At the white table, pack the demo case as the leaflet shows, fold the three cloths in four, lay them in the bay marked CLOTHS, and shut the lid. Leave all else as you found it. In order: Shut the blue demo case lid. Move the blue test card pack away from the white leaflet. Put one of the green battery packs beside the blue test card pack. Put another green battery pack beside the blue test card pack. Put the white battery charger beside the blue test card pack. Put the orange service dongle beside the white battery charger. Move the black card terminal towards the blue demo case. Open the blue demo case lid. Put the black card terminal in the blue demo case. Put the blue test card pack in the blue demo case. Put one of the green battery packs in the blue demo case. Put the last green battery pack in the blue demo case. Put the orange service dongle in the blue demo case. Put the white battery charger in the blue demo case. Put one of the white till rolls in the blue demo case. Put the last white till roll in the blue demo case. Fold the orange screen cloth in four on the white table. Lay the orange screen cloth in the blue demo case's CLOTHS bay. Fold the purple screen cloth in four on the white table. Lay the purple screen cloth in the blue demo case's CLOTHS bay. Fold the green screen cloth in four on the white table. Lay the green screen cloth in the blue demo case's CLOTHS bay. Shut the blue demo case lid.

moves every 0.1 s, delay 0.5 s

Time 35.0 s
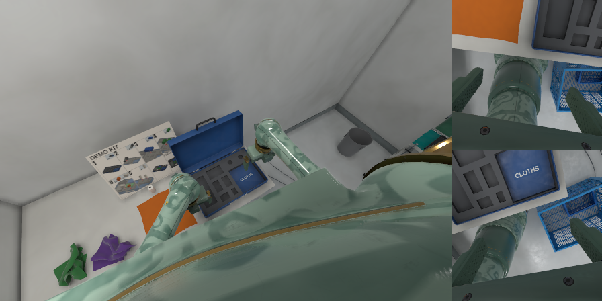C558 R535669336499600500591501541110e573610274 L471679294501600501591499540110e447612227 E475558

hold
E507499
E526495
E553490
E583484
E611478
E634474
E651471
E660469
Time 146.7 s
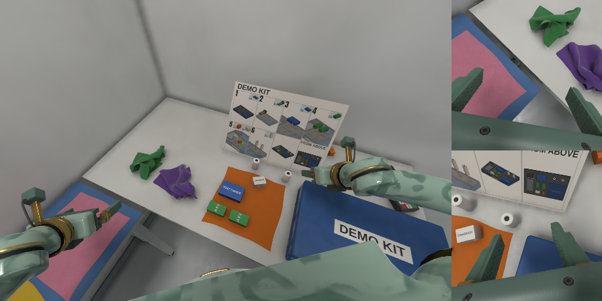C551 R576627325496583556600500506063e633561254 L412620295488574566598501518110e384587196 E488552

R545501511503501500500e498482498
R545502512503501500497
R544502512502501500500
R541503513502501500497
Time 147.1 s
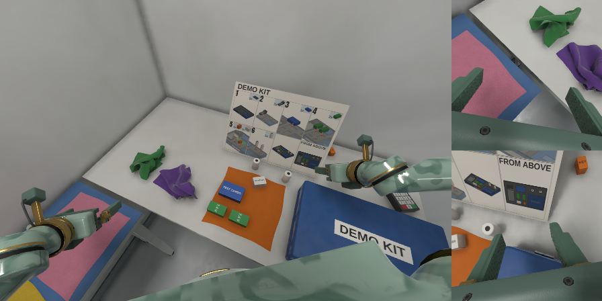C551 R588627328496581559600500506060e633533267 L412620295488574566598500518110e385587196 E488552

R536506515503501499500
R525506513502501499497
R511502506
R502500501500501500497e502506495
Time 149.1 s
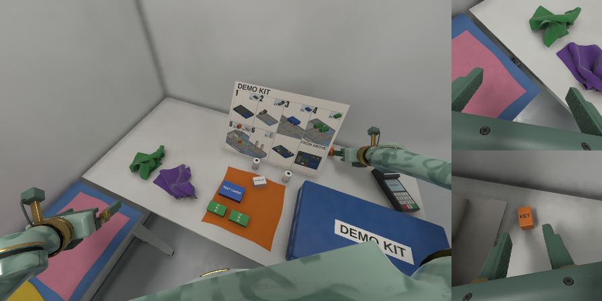C551 R621649362497575566600501503042e628564267 L412619295488574566598501518110e384587196 E488552

R500505504
R500510508
R500513512
R499515513
R499514512500500501500
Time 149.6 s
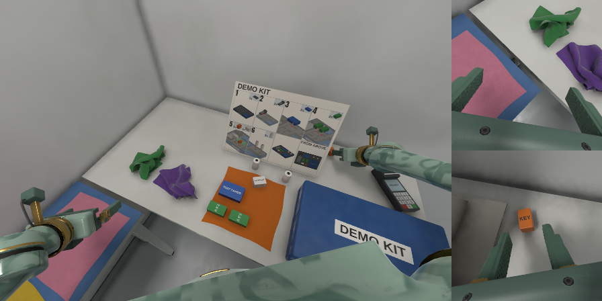C551 R621649363498574567600500503042e627566268 L412620295488574566598501518110e384587196 E488552

R500510509
R500506506
R500503503
hold
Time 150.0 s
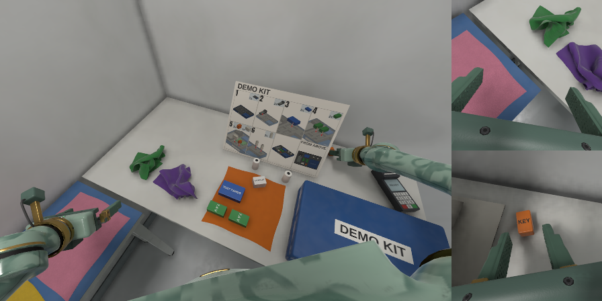C551 R621654366498574567600500503042e624570271 L412620295488574566598501518110e384587196 E488552

hold
hold
R500499500500500500497
hold
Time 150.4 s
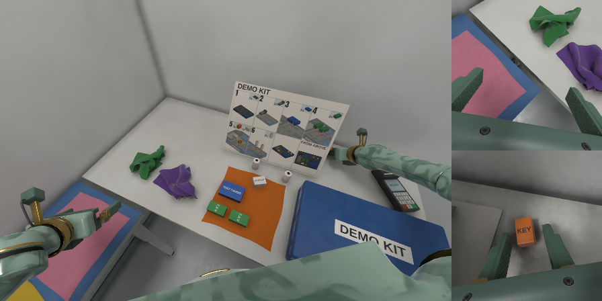C551 R621658371497574567600500504042e620573276 L412620295488574566598501518110e384587196 E488552

R500499500500500500497
hold
R500500500500500500497
hold
R500500499500500500497
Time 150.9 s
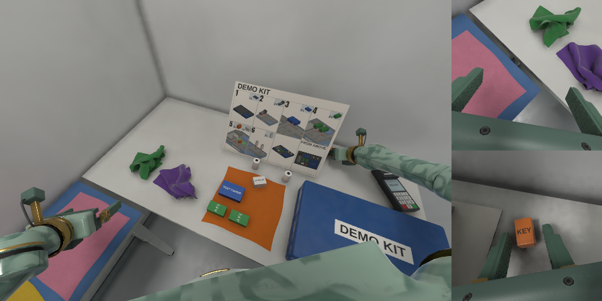C551 R621659371497574567600500503042e619573277 L412620295488574566598501518110e384587196 E488552

hold
R500499500500500500497
hold
R500500500500500500497
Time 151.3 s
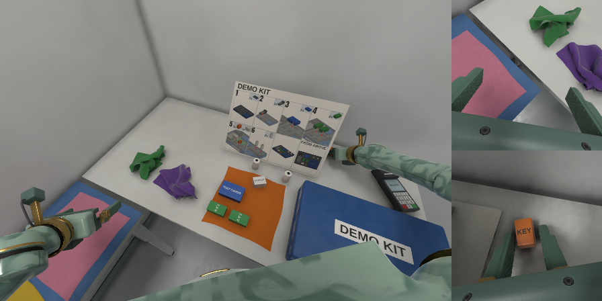C551 R621659371497574567600500503032e619573277 L412620295488574566598501518110e384587196 E488552

hold
R500499500500500500497
R500499500
R500499500500500500497
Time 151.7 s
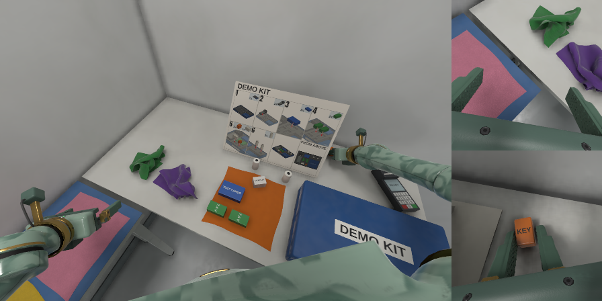C551 R621659371497574567600500503026e619573277 L412620295488574566598501518110e384587196 E488552

hold
hold
R500500499500500500497
hold
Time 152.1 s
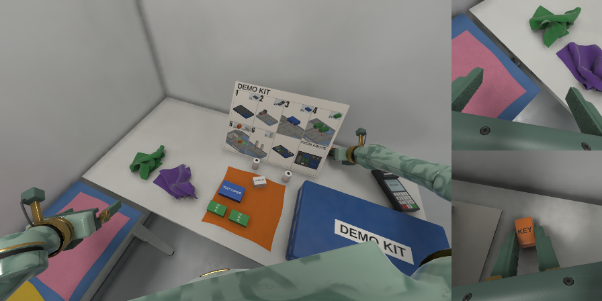C551 R621659371497574567600500503022e619573277 L412620295488574566598501518110e384587196 E488552

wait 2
R501495496
R501489490
R501481481
R502473474
R502470469501500500500
R502470467
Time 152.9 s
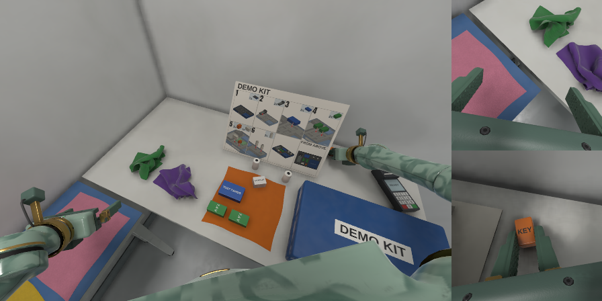C551 R621659371497574567600500503021e619573277 L412620295488574566598501518110e384587196 E488552

R501474472500500500500
R501479476
R501482478
R499484480500499500500e503457509
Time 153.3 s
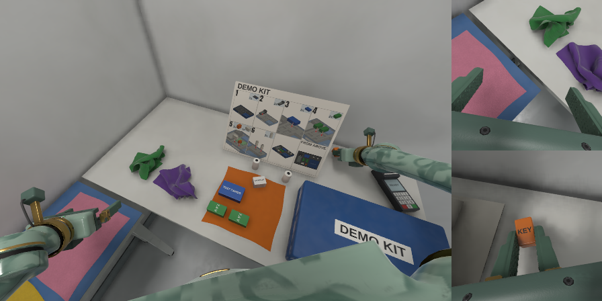C551 R622651363498575567600500503021e627566269 L412620295488574566598501518110e384587196 E488552

R498485482e499462509 Le500499501
R499484482e498467504
R498485481500500501500
R489487479
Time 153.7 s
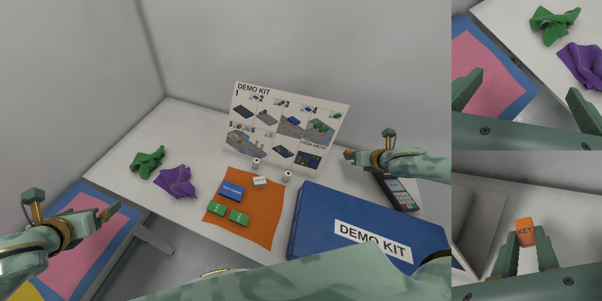C551 R623639351498574567600500503021e634550260 L412620295488574566598501518110e384587196 E488552

R477489479500499501500
R467492481500498500500
R460496484500497500500
R456498485500497500500
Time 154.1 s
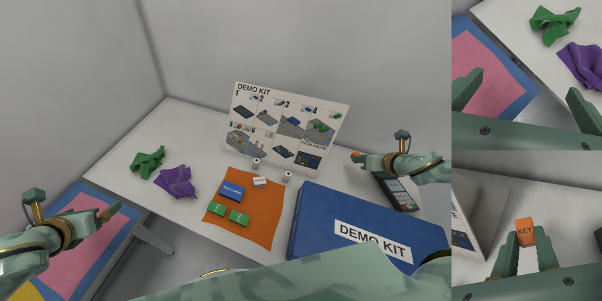C551 R622633342498574567600499504021e634533263 L412620295488574566598501518110e384587196 E488552

R456499486500497500500
R456498485500497500500
R457497486500497500500
R457498486500497501500
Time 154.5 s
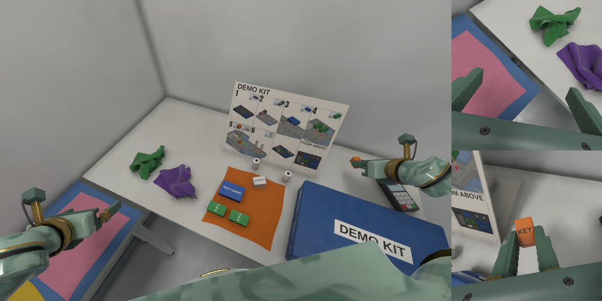C551 R613628333497574567600500505021e634525263 L412620295488574566598501518110e384587196 E488552

R456499487500497501500
R456501493500497500500
R457502500500497500500e495562487
R458504505500497500500e487567489
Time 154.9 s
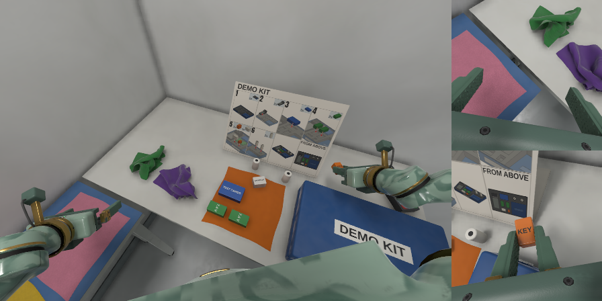C551 R596627328494574567600500509021e634530263 L412620295488574566598501518110e384587196 E488552

R458506509500497500500e479566495
R457506512501496501500e473558502
R456507512500496501500e468552508
R456507511500497500500e465546512
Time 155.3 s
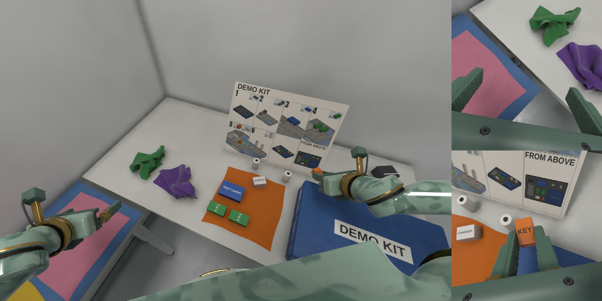C551 R574627322491574566599500514021e635546261 L412620295488574566598501518110e384587196 E488552

R456506511500497500500
R456506511500496500500
R458508512500496500500
R461513514500497501500
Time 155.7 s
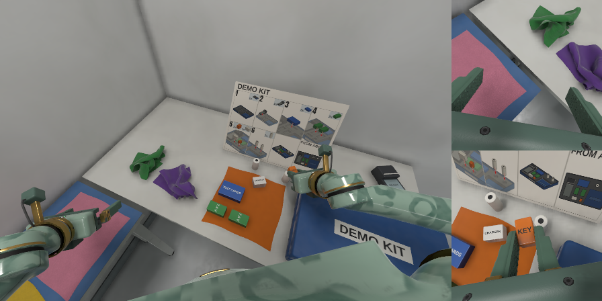C551 R555629326487574566598500519021e626575258 L412620295488574566598501518110e384587196 E488552

R465518516500497501500
R471524517500497500500
R476529517501498500500e477507512
R484533512
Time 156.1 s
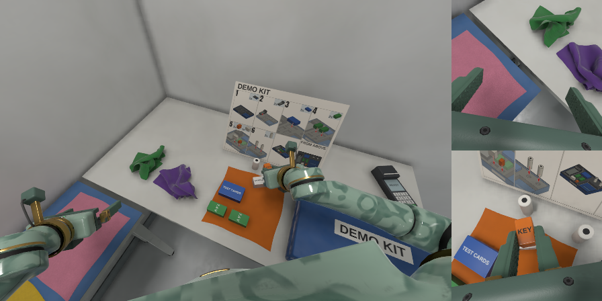C551 R538632331484575565597500524021e609593264 L412620295488574566598501518110e384587196 E488552

R492534507500499501500
R498530502
R501522500
R502514499500500500500
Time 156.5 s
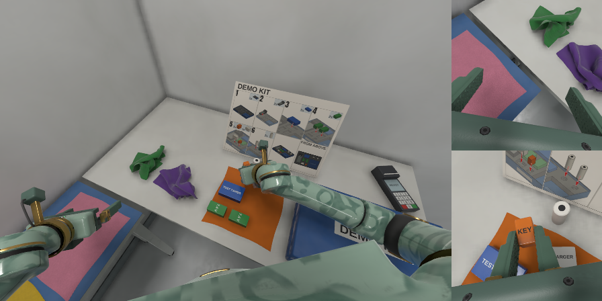C551 R519640339481575564596500529021e594602270 L412620295488574566598501518110e384587196 E488552

R502507499
hold
hold
hold
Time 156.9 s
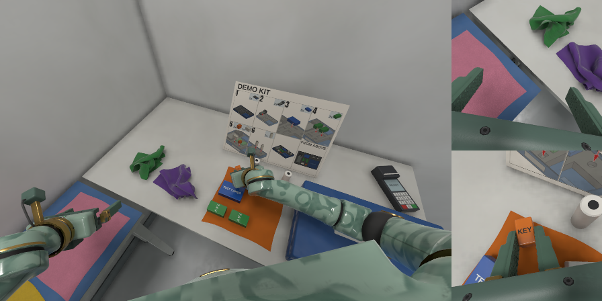C551 R514654343479574564595500531021e588604272 L412620295488574566598501518110e384587196 E488552

R500500500500500500521
hold
hold
hold
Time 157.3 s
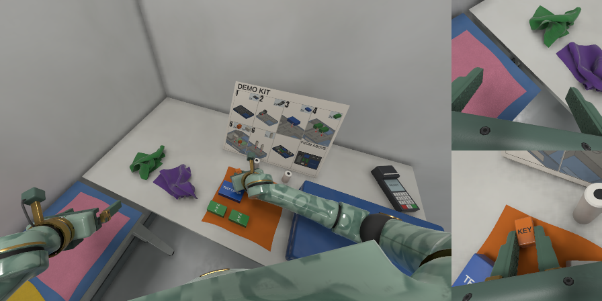C551 R514658343479574564595500531021e587604271 L412620295488574566598501518110e384587196 E488552

hold
hold
R501493498
R501485497
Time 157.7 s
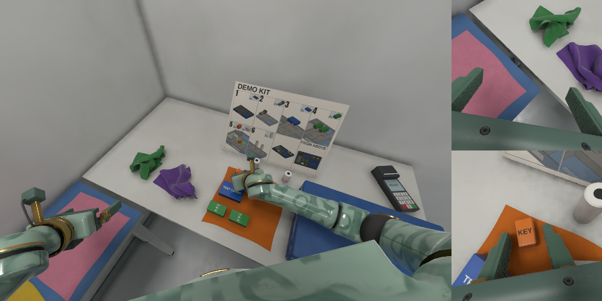C551 R514658343479574564595500531042e587604271 L412620295488574566598501518110e384587196 E488552

R502475494
R504467492e510495501
R510466491499501500500e514493501
R517468489498502499500e517492498
R527476487496503499500
R535484486495504499500
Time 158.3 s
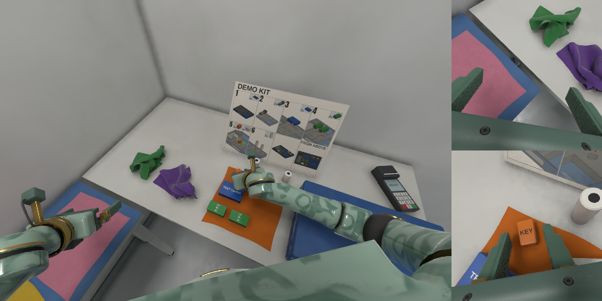C551 R514655342479574564595500531042e588604271 L412620295488574566598501518110e384587196 E488552

R540487485495504499500
R542489484494504498500
R542489484494504498500
R542489484494505498500
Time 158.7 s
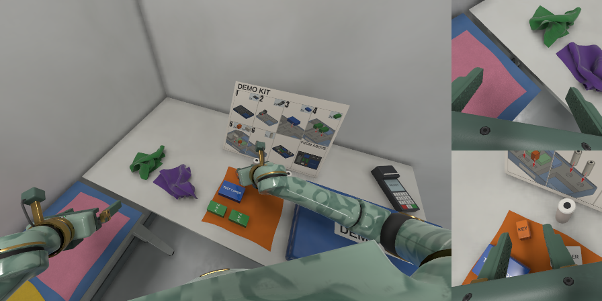C551 R520639337481576562596500529042e595601270 L412620295488574566598501518110e384587196 E488552

R541489484494505499500e535462494
R542489484494504499500
R543490486494504498500
R543491487495504498504
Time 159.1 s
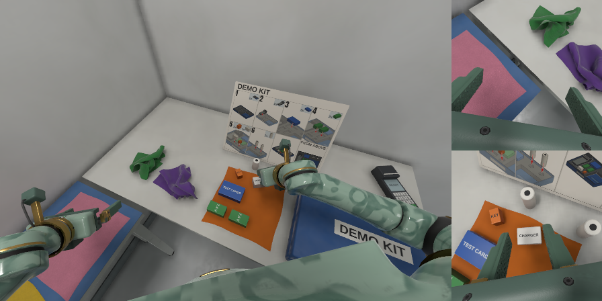C551 R538634330486581557597501524042e608594266 L412620295488574566598500518110e384587196 E488552

R543494491495503499500
R543497494495502499509
R544500498496501499500
R545501500497501500505
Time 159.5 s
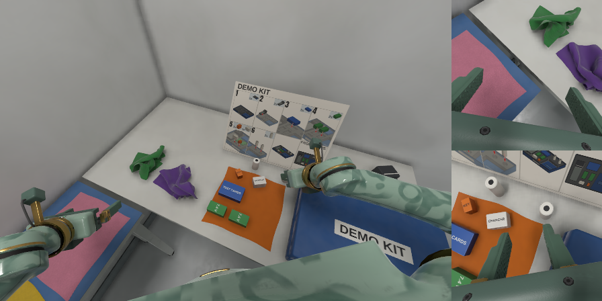C551 R556629323491586550599501517042e624577262 L412620295488574566598500518110e384587196 E488552

R545501500497502500500
R545501499497501499505
R545501499497501500500
R545502499496502500505
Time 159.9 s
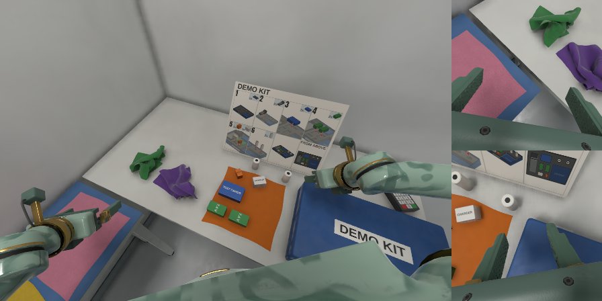C551 R575626319494589544599500513051e634549261 L412620295488574566598501518110e384587196 E488552

R545502499496502499500
R544502499497501499505
R544502500497501500500
R545502500497501500505
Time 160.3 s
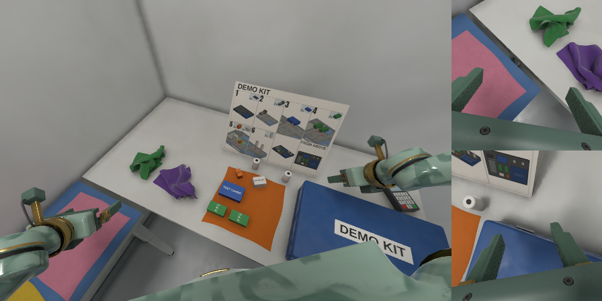C551 R593627319495591541599500511061e632523265 L412620295488574566598501518110e384587196 E488552

R545501500497501499500
R544501499497502499505
R544502499497502500500
R544503500497501500504
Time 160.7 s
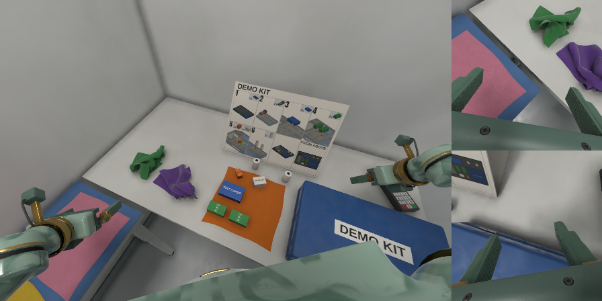C551 R613628318497593537600500509071e629513266 L412620295488574566598501518110e384587196 E488552

R542505501497501499500
R536507502497501499500
R522505501e505513499
R507501500e510504485
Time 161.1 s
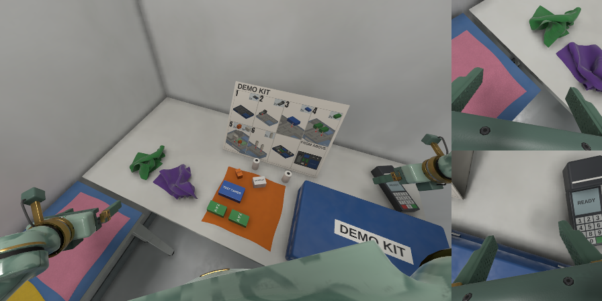C551 R636629318498595532600500507081e625510274 L412620295488574566598501518110e384587196 E488552

Re511502482
Re509502485
Re508503486
Re508504486
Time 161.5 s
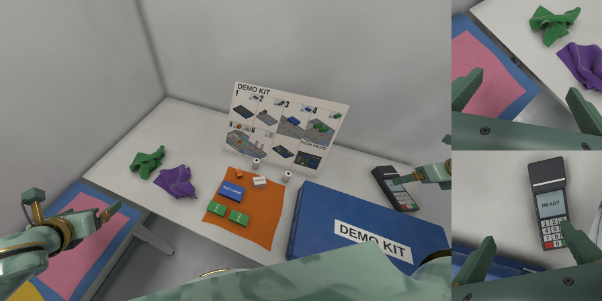C551 R653631318498596527600500506085e623515282 L412620295488574566598501518110e384587196 E488552

R500499500e508505486
Re507504486
Re506505488
Re506506488
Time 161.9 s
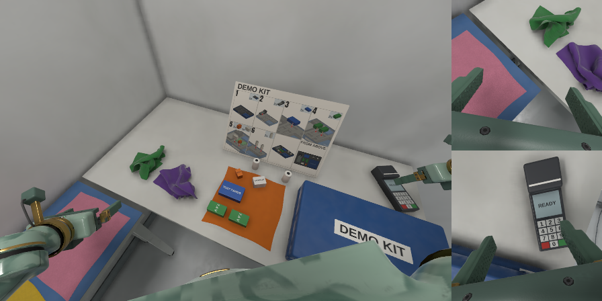C551 R654632318498596528600500506085e627517276 L412620295488574566598501518110e384587196 E488552

R503503501e507511487
R512514505e507524493
R518527509498500500500e507542499
R519534511e506555493 Le500500500
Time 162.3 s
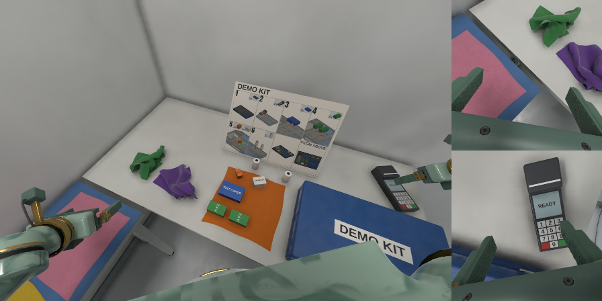C551 R654631318498596528600500506085e630519269 L412620295488574566598501518110e384587196 E488552

R518532508499501499500e504562484
R515523504499501499500e500553487
R508514503499501499500
R503507503
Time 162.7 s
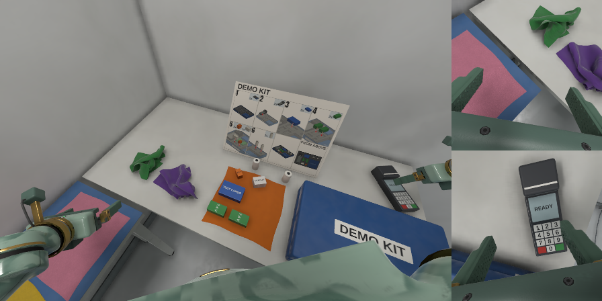C551 R657636320498596527600500506085e633525265 L412620295488574566598500518110e384587196 E488552

hold
hold
hold
R500502500
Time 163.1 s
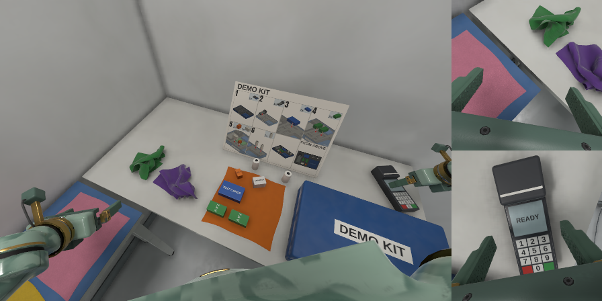C551 R663647322498597524600501505085e634550260 L412620295488574566598501518110e384587196 E488552

R500506502
R500512504
R500516505
R500518506
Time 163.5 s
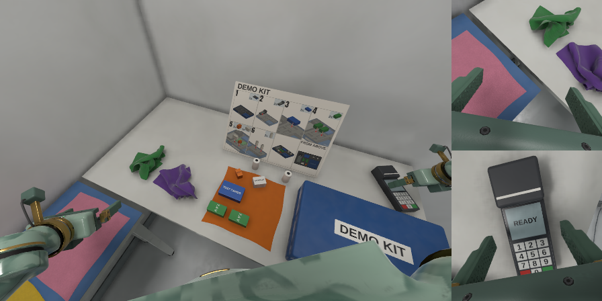C551 R664649323499597524600500504085e634553260 L412620295488574566598501518110e384587196 E488552

R500517506
R499513504
R500508503
R500504501
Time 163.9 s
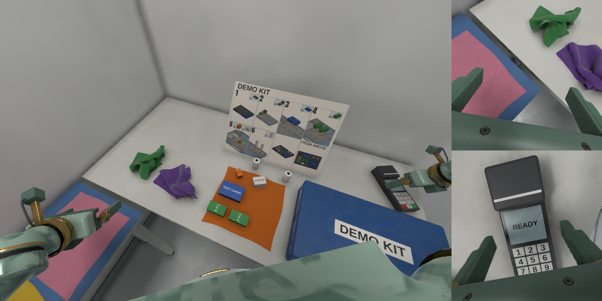C551 R664653324499597524600500505085e632558260 L412620295488574566598501518110e384587196 E488552

hold
hold
hold
R500499500500500500493
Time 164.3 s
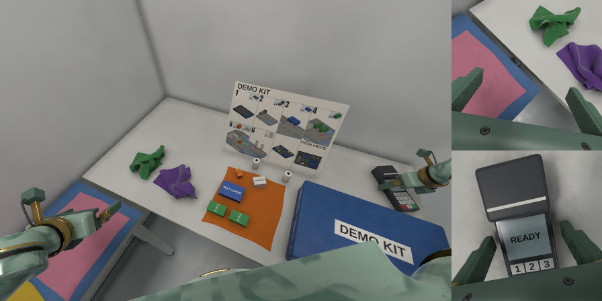C551 R664660327499597524600500505085e628567264 L412620295488574566598501518110e384587196 E488552

hold
hold
R500500500500500500493
hold
R500500499500500500493
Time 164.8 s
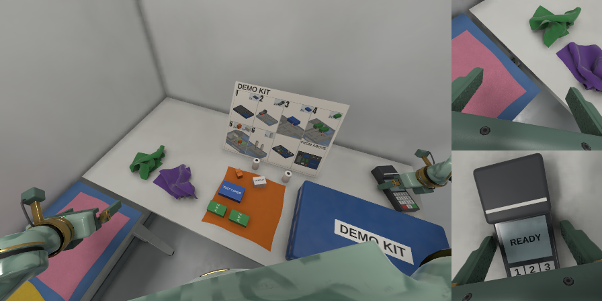C551 R664660327499597524600500505085e627568264 L412620295488574566598501518110e384587196 E488552

hold
R500499500500500500493
hold
hold
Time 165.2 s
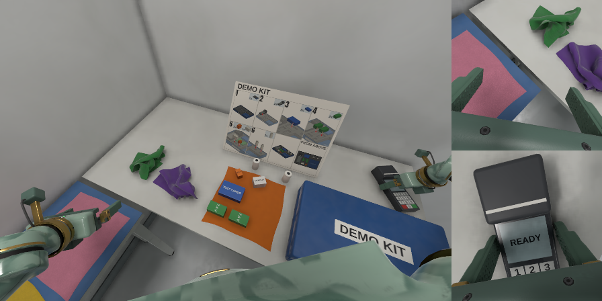C551 R664660327499597524600500505071e627568265 L412620295488574566598501518110e384587196 E488552

R500499500500500500504
hold
hold
hold
hold
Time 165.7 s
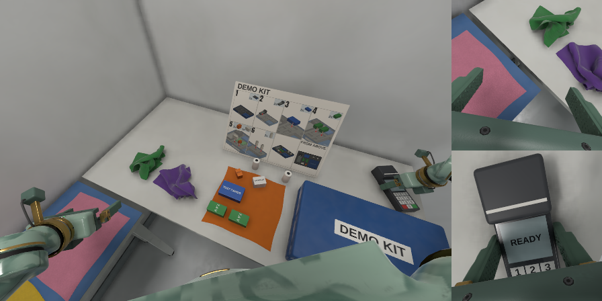C551 R663660327499597524600500505066e627568265 L412620295488574566598501518110e384587196 E488552

R500494500
R500488500
R500478500
R499470499
R500464499
R499463500
R495463498
R490466496500501500500
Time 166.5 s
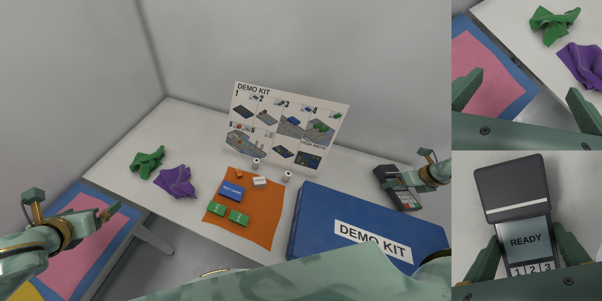C551 R663657327499597524600500505066e628566264 L412620295488574566598501518110e384587196 E488552

R486470492500502500500
R486474489500503501500
R490481490500503501500
R493488493
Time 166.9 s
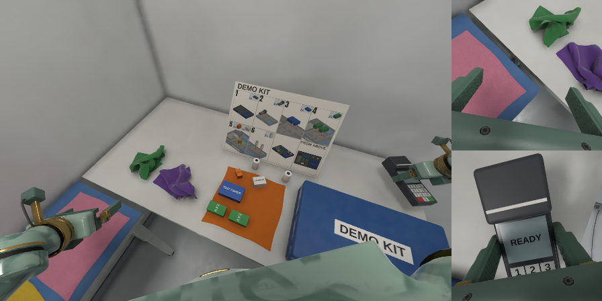C551 R664644327499597524600500504066e634551261 L412620295488574566598501518110e384587196 E488552

R497494496
R499497499500500500500
hold
hold
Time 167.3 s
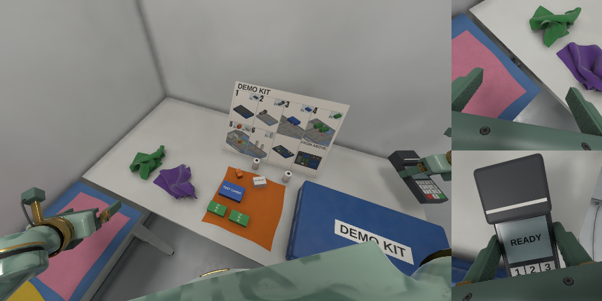C551 R658630323500597524600500501066e633527265 L412620295488574566598501518110e384587196 E488552

hold
Re496494507
Re493492516
Re492492517
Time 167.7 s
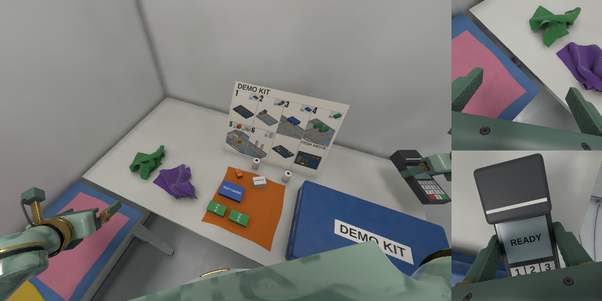C551 R657628322500597524600500500066e632522265 L412620295488574566598501518110e384587196 E488552

Re492493516
Re491493516
Re491495517
R499499500e491496516
R499499500e491497516
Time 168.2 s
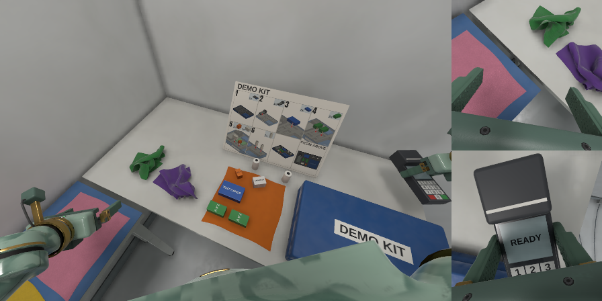C551 R657629322500597524600500500066e631520268 L412620295488574566598501518110e384587196 E488552

Re490498517
Re489498517
R499499499e488499518
R499499499499500500500e487500518
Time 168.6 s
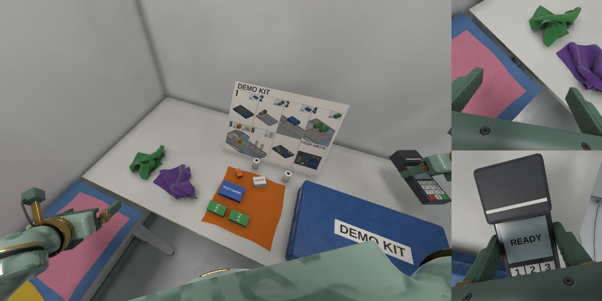C551 R657628322500597524600500500066e627518276 L412620295488574566598501518110e384587196 E488552

Re486502519
Re484503521
Re482506523
R497499499e484505519
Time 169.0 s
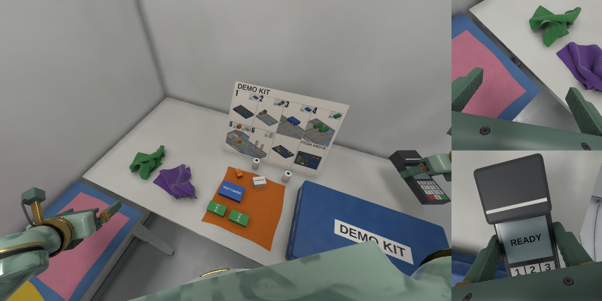C551 R657629322500597525600500500066e622516283 L412620295488574566598501518110e384587196 E488552

R493499498
R486498497500501500500
R476498494e503484491
R468498493500501500500e505479486
